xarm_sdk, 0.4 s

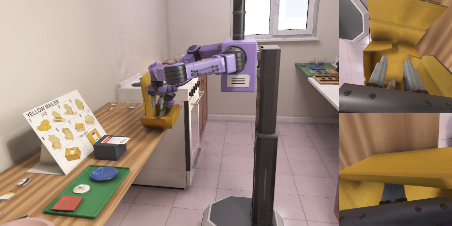R 514 -88 856, 38 0 -93, -93 0 -38, 0. L 478 102 977, 8 -13 -99, 100 1 8, 34. Base. Camera 30 1652 1439, 23 -93 -30, -97 -22 -5
right.set_servo_cartesian([513.5, -87.6, 855.9, -157.7, 0.1, -90.1])
right.set_gripper_position(0)
left.set_servo_cartesian([477.6, 102.2, 976.9, 175.6, 7.4, 90.1])
left.set_gripper_position(308)
base.move(0.0, 0.0, 0.0)

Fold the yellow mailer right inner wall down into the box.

right.set_servo_cartesian([513.7, -88.3, 849.0, -158.2, -0.1, -90.2])
left.set_servo_cartesian([492.5, 147.4, 1033.6, 177.0, 23.6, 98.5])
left.set_gripper_position(335)
